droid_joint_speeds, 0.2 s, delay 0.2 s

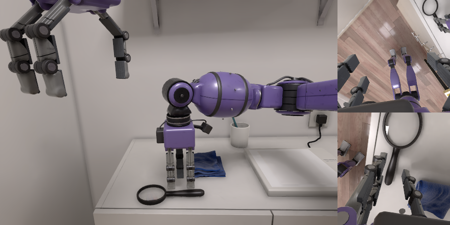R joints 65 72 -30 108 77 -98 15, 552 -277 64, 0 0 -100, 50 -87 0, 40. L joints 145 54 -82 91 118 -98 70, 548 -5 375, 0 0 -100, 0 -100 0, 128. Torso joints 382. Camera 286 210 423, 50 -82 -28, -86 -51 -5

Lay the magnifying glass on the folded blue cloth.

[-0.06, -0.06, -0.05, -0.06, -0.09, 0.09, -0.01, 0.69, 0.00, 0.00, 0.00, 0.00, 0.00, 0.00, 0.00, 0.00, 0.000]
